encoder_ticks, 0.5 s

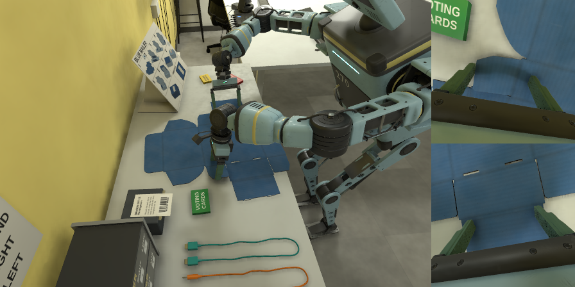R joints 116 51 -105 91 -64 55 -62, 537 -214 818, 0 52 -86, 100 0 0, 106. L joints 117 16 -101 63 -101 77 48, 659 149 823, 18 14 -97, -1 -99 -14, 95. Torso joints 375. Base. Camera 748 733 1527, -11 -70 -70, -98 18 -3
3373,2627,851,3088,1324,2671,1341,106,3374,2234,898,2766,904,2928,2596,95,375,0,0,2048

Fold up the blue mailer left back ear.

3357,2618,840,3078,1310,2654,1339,106,3382,2072,808,2626,843,3049,2591,90,374,0,0,2048
